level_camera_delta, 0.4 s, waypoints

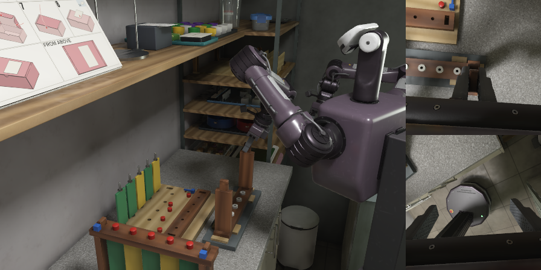R 503 596 1570, -26 95 -14, 68 29 68, 110. L 174 598 1366, -40 91 15, 35 0 94, 12. Base. Camera 828, 0 37 93, 100 0 0

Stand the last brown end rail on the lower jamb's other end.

R500500501500498500500 L500526500499500499488 B500500500
